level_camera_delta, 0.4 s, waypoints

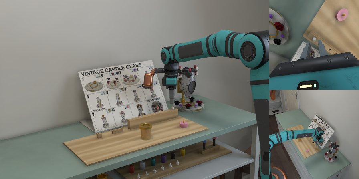R 162 525 1672, 0 100 1, -15 1 -99, 26. Camera 1424, -1 27 96, 100 4 0

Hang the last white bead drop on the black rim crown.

R501532500500500500500
